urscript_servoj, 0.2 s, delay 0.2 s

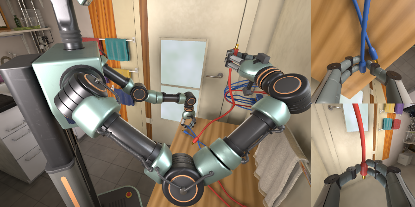R joints 42 35 91 122 -75 -138, 572 -211 1389, 21 97 14, -98 22 0, 9, tips 0 -12 143, 12 14 146, -12 15 146. L joints 42 -13 39 -12 -78 6, 627 112 819, 8 3 -100, -99 8 -8, 9, tips 0 13 145, 12 -12 146, -12 -14 147. Torso joints 787. Base. Camera 137 -634 1523, 28 82 -51, 94 -33 -2
servoj([0.7405, 0.6095, 1.5818, 2.1327, -1.3128, -2.4039]) # right
rq_move(236) # right
set_thumb([0.000, -0.012, 0.143]) # right
set_index([0.012, 0.014, 0.146]) # right
set_middle([-0.012, 0.015, 0.146]) # right
servoj([0.7365, -0.2282, 0.6850, -0.2152, -1.3602, 0.1020]) # left
rq_move(237) # left
set_thumb([0.000, 0.013, 0.145]) # left
set_index([0.012, -0.012, 0.146]) # left
set_middle([-0.012, -0.014, 0.147]) # left
set_torso([0.787])
set_base([0.000, 0.000, 0.0000])

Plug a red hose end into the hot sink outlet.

servoj([0.7397, 0.6100, 1.5818, 2.1337, -1.3127, -2.4044]) # right
rq_move(255) # right
set_thumb([0.000, 0.018, 0.124]) # right
set_index([0.012, -0.012, 0.133]) # right
set_middle([-0.012, -0.013, 0.132]) # right
servoj([0.7420, -0.2212, 0.6707, -0.1898, -1.3260, 0.1236]) # left
rq_move(255) # left
set_thumb([0.000, -0.012, 0.131]) # left
set_index([0.012, 0.008, 0.137]) # left
set_middle([-0.012, 0.009, 0.137]) # left
set_base([0.000, 0.000, -0.0004])
